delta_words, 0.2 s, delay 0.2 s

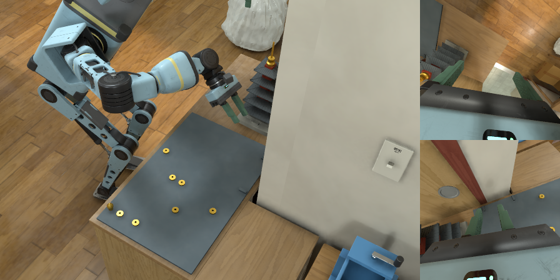R 120 1172 1130, 56 68 -47, -65 0 -76, 34. L 172 1013 1580, 0 100 0, 29 0 96, 110. Base. Camera 2143, 2 75 66, 100 -2 0

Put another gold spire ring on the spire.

R left 35 down 54 near 99 cw 3 L right 0
